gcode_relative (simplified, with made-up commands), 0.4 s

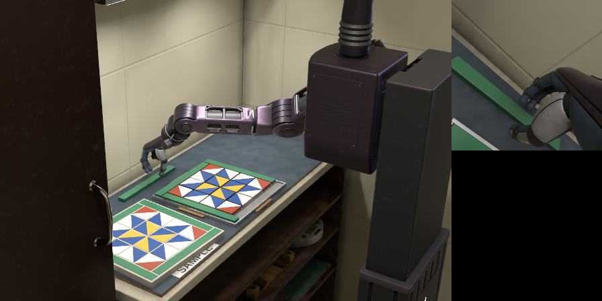R 627 -66 59, 2 0 -100, 100 1 2, 28, tips 13 19 104, 20 60 105, 5 60 105, -8 34 56, -18 33 50. Base. Camera -461 1261 933, 49 -76 -43, -84 -55 1

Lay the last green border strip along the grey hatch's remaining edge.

G91 G1 X17.3 Y2.5 Z-20.9 A0.3 B0.4 C-0.1 S28.7
